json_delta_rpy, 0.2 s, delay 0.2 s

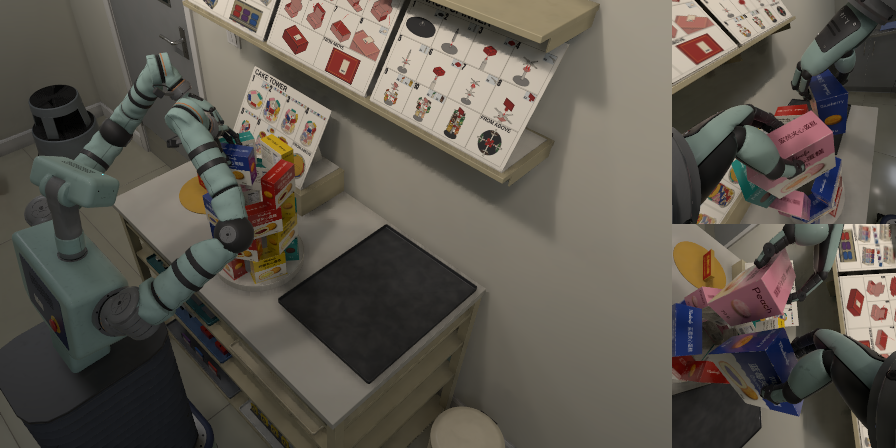R 493 -96 518, 24 -33 -91, 82 57 0, 41, tips 14 11 105, 18 64 106, 3 65 106. L 496 30 518, -24 -33 -91, -80 60 0, 40, tips 12 -14 104, 17 -66 105, 4 -67 105. Base. Camera -156 -1136 1417, 51 51 -69, 72 -70 1

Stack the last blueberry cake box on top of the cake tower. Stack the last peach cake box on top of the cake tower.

{"right": {"grip": 0.32}, "left": {"grip": 0.31}, "base": {"forward": 1.3, "left": 4.5, "turn_left": -0.3}}
